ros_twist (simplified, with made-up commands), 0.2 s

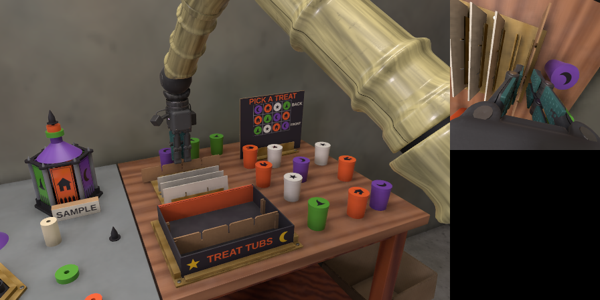R 695 -744 871, 0 1 -100, 65 -76 -1, 18. Base. Camera 288 124 1302, 27 -87 -40, -96 -29 -1

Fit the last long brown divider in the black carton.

twist: {linear: {x: 0.002, y: -0.002, z: -0.071}, angular: {x: 0.00, y: 0.00, z: 0.00}}
gripper: {position: 0.018}
cmd_vel: {linear: {x: 0.000, y: 0.000}, angular: {z: 0.00}}
